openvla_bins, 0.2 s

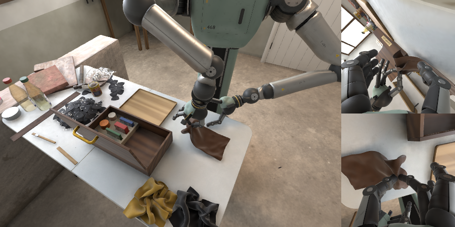R 92 45 806, -9 55 83, -81 -52 26, 0, tips 0 -10 144, 23 77 145, 0 8 145, -23 78 145. L 171 3 892, -92 38 9, 38 92 6, 90, tips 0 54 145, 23 -53 147, 0 -53 147, -23 -53 147. Base. Camera 729, -4 -67 -74

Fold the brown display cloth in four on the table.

128 128 128 128 128 128 0 128 128 128 128 128 128 128 127 128 128 128 128 128 128 128 127 128 128 174 128 124 128 128 129 128 128 129 128 128 129 128 128 128 128
